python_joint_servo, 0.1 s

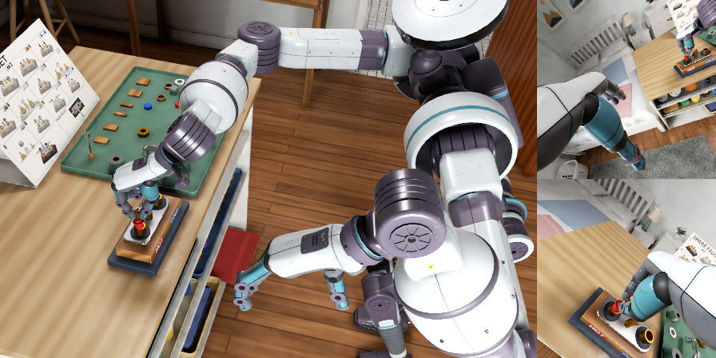R joints 123 -3 -87 77 51 -85 79, 801 305 975, 6 0 -100, 100 2 6, 0, tips 22 45 153, 25 69 155, 9 56 79. L joints 15 78 72 104 87 -108 3, 451 679 1229, 1 0 -100, -100 0 -1, 119, tips 21 14 152, 30 -130 154, 6 -130 154. Torso joints 353. Camera 505 1171 1927, 0 -73 -68, -100 -6 6
right.servo_j([2.155, -0.061, -1.514, 1.336, 0.883, -1.489, 1.381])
right.gripper.move(0.000)
right.move_thumb(0.022, 0.045, 0.153)
right.move_index(0.025, 0.069, 0.155)
right.move_middle(0.009, 0.056, 0.079)
left.servo_j([0.268, 1.360, 1.252, 1.820, 1.523, -1.877, 0.054])
left.gripper.move(0.119)
left.move_thumb(0.021, 0.014, 0.152)
left.move_index(0.030, -0.130, 0.154)
left.move_middle(0.006, -0.130, 0.154)
torso.move(0.353)

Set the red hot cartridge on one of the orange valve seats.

right.servo_j([2.149, -0.062, -1.518, 1.338, 0.877, -1.488, 1.385])
right.move_thumb(0.024, 0.053, 0.150)
right.move_index(0.025, 0.060, 0.152)
right.move_middle(0.009, 0.056, 0.078)
